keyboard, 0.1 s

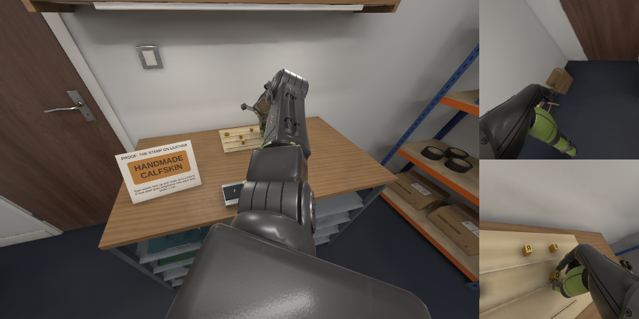R 136 503 779, -1 100 0, 50 0 86, 7, tips 15 31 125, 15 63 126, 6 44 74, -10 40 66, -21 39 60. L -429 191 -302, 0 100 0, 94 0 -34, 96, tips 15 12 123, 21 -106 124, 4 -106 125, -13 -107 122, -28 -104 102. Base. Head -70 42. Camera 536, 0 67 74, 100 0 0

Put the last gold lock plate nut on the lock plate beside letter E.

R> x7 thumb 1 1 -2 index 1 -1 -2 middle 0 0 -1 little 0 0 -1
